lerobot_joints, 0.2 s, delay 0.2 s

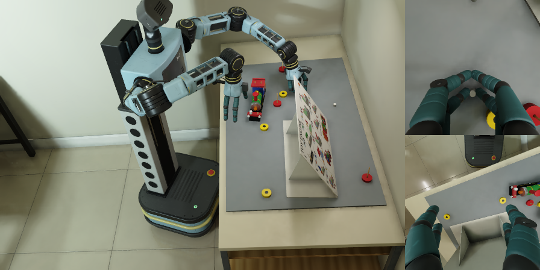R joints 136 35 -114 100 -53 89 147, 433 -130 1075, 0 0 -100, 0 100 0, 112, tips 19 -66 131, 19 66 131, -19 66 131, -19 -66 131. L joints 74 56 -86 85 -104 61 -74, 591 310 811, 33 -8 -94, -25 -97 0, 0, tips 19 5 131, 19 -8 131, -19 -12 131, -19 13 131. Torso joints 631. Base. Camera 890 -1253 2213, -34 60 -72, 92 36 -13
{"right_j1.pos": 136.1, "right_j2.pos": 35.1, "right_j3.pos": -114.3, "right_j4.pos": 100.2, "right_j5.pos": -53.4, "right_j6.pos": 89.2, "right_j7.pos": 146.7, "right_grip.pos": 100, "right_thumb_x.pos": 18.6, "right_thumb_y.pos": -65.9, "right_thumb_z.pos": 131.2, "right_index_x.pos": 18.6, "right_index_y.pos": 65.7, "right_index_z.pos": 131.2, "right_middle_x.pos": -18.6, "right_middle_y.pos": 65.7, "right_middle_z.pos": 131.2, "right_ring_x.pos": -18.6, "right_ring_y.pos": -65.7, "right_ring_z.pos": 131.2, "left_j1.pos": 74.3, "left_j2.pos": 56.1, "left_j3.pos": -85.7, "left_j4.pos": 84.7, "left_j5.pos": -103.9, "left_j6.pos": 61.2, "left_j7.pos": -73.7, "left_grip.pos": 0, "left_thumb_x.pos": 18.6, "left_thumb_y.pos": 4.5, "left_thumb_z.pos": 131.1, "left_index_x.pos": 18.6, "left_index_y.pos": -8.2, "left_index_z.pos": 130.7, "left_middle_x.pos": -18.6, "left_middle_y.pos": -11.7, "left_middle_z.pos": 131.3, "left_ring_x.pos": -18.6, "left_ring_y.pos": 13.1, "left_ring_z.pos": 131.1, "t1.pos": 631.3, "forward.pos": 0.0, "left.pos": 0.0, "turn_left.pos": 0.0}

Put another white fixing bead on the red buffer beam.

{"right_j1.pos": 135.9, "right_j2.pos": 35.2, "right_j3.pos": -114.5, "right_j4.pos": 100.7, "right_j5.pos": -53.7, "right_j6.pos": 88.8, "right_j7.pos": 146.9, "right_grip.pos": 100, "right_thumb_x.pos": 18.6, "right_thumb_y.pos": -65.8, "right_thumb_z.pos": 131.2, "right_index_x.pos": 18.6, "right_index_y.pos": 65.7, "right_index_z.pos": 131.2, "right_middle_x.pos": -18.6, "right_middle_y.pos": 65.7, "right_middle_z.pos": 131.2, "right_ring_x.pos": -18.6, "right_ring_y.pos": -65.7, "right_ring_z.pos": 131.2, "left_j1.pos": 79.5, "left_j2.pos": 58.2, "left_j3.pos": -83.8, "left_j4.pos": 90.7, "left_j5.pos": -100.8, "left_j6.pos": 67.8, "left_j7.pos": -75.3, "left_grip.pos": 0, "left_thumb_x.pos": 18.6, "left_thumb_y.pos": 2.4, "left_thumb_z.pos": 129.7, "left_index_x.pos": 18.6, "left_index_y.pos": -3.9, "left_index_z.pos": 128.8, "left_middle_x.pos": -18.6, "left_middle_y.pos": -5.9, "left_middle_z.pos": 129.4, "left_ring_x.pos": -18.6, "left_ring_y.pos": 7.6, "left_ring_z.pos": 129.4, "t1.pos": 634.7, "forward.pos": 0.0, "left.pos": 0.0, "turn_left.pos": 0.0}
